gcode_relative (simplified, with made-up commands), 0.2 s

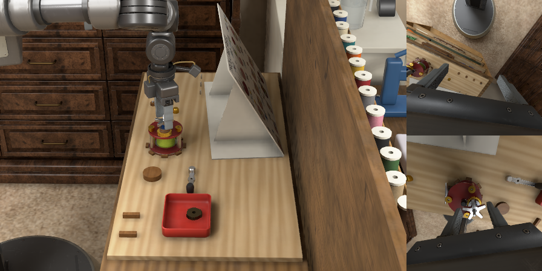R 466 -240 981, 0 0 -100, 18 -98 0, 55. L 307 77 1149, 0 0 -100, 0 100 0, 110. Base. Camera 243 -1721 1912, 18 82 -55, 98 -22 -1

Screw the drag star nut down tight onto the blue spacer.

T1 G91 G1 X-0.4 Y0.6 Z-0.1 A0.0 B0.0 C18.8 S55.0
